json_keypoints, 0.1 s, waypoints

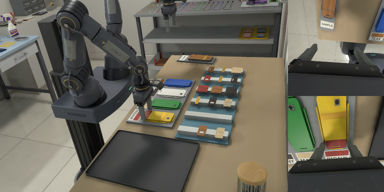R 388 -196 32, 0 0 -100, 1 -100 0, 67. L 332 384 228, 0 0 -100, 1 -100 0, 110. Base. Camera 866 -1118 712, -40 77 -50, 91 38 -14
{"right": {"points": [387.3, -196.7, 152.1, 387.2, -152.8, 32.2, 388.0, -240.1, 32.1]}, "left": {"points": [332.3, 384.0, 348.5, 332.5, 318.9, 228.5, 331.5, 448.9, 228.4]}, "base": [0.0, 0.0, 0.000]}

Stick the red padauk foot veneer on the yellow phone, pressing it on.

{"right": {"points": [387.6, -195.9, 156.6, 387.1, -152.3, 36.5, 388.0, -239.6, 36.6]}, "left": {"points": [332.1, 383.6, 348.6, 332.0, 318.6, 228.6, 332.0, 448.6, 228.6]}, "base": [0.5, 0.3, 0.001]}
